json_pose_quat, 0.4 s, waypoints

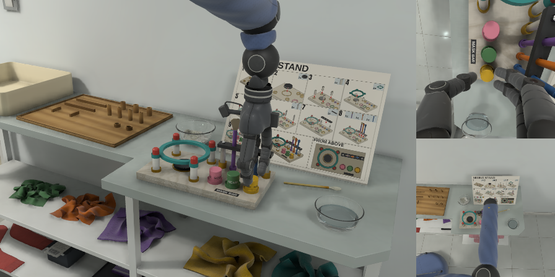R 777 -584 74, 1 0 -100, 91 43 1, 36, tips 0 -30 176, 15 28 178, -15 29 178. Base. Camera 133 -1137 518, 62 68 -40, 75 -66 3
{"arm": {"position": [0.777, -0.584, 0.074], "rotation": [0.004, 0.536, 0.844, 0.003], "gripper": 0.036, "thumb": [0.000, -0.030, 0.176], "index": [0.015, 0.028, 0.178], "middle": [-0.015, 0.029, 0.178]}, "base": [0.000, 0.000, 0.000]}

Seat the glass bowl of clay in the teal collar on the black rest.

{"arm": {"position": [0.778, -0.585, 0.079], "rotation": [0.003, 0.538, 0.843, 0.003], "index": [0.015, 0.029, 0.178]}}
